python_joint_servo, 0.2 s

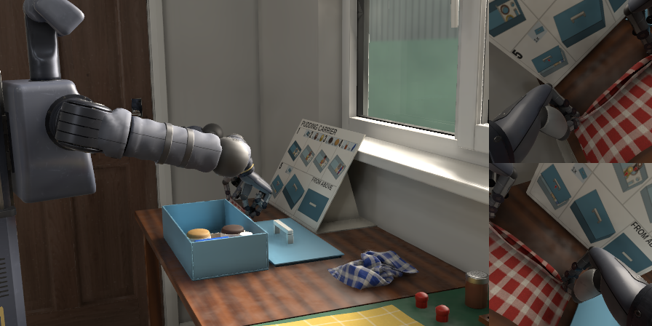R joints 73 16 -85 77 50 -76 72, 610 -21 21, -20 5 -98, 97 -12 -20, 0, tips 15 32 123, 23 42 123, 6 42 123, -10 42 56, -22 41 51. L joints 61 27 -57 66 57 -70 8, 664 179 20, -20 5 -98, -90 38 20, 0, tips 16 -31 123, 24 -43 123, 5 -41 122, -10 -43 56, -22 -41 51. Torso joints 613. Base. Camera -296 -1490 508, 51 84 -19, 85 -52 -3
right.servo_j([1.269, 0.274, -1.487, 1.344, 0.875, -1.330, 1.264])
right.gripper.move(0.000)
right.move_thumb(0.015, 0.032, 0.123)
right.move_index(0.023, 0.042, 0.123)
right.move_middle(0.006, 0.042, 0.123)
right.move_ring(-0.010, 0.042, 0.056)
right.move_little(-0.022, 0.041, 0.051)
left.servo_j([1.056, 0.478, -0.989, 1.160, 0.996, -1.221, 0.135])
left.gripper.move(0.000)
left.move_thumb(0.016, -0.031, 0.123)
left.move_index(0.024, -0.043, 0.123)
left.move_middle(0.005, -0.041, 0.122)
left.move_ring(-0.010, -0.043, 0.056)
left.move_little(-0.022, -0.041, 0.051)
torso.move(0.613)
base.move(0.000, 0.000, 0.000)

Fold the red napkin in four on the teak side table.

right.servo_j([1.268, 0.273, -1.487, 1.342, 0.876, -1.329, 1.263])
right.move_thumb(0.018, 0.055, 0.114)
right.move_index(0.019, 0.034, 0.119)
right.move_middle(0.004, 0.034, 0.118)
left.servo_j([1.057, 0.477, -0.989, 1.158, 0.996, -1.221, 0.134])
left.move_thumb(0.015, -0.034, 0.122)
left.move_index(0.025, -0.055, 0.125)
left.move_middle(0.006, -0.057, 0.124)
left.move_ring(-0.010, -0.042, 0.060)
left.move_little(-0.021, -0.039, 0.056)
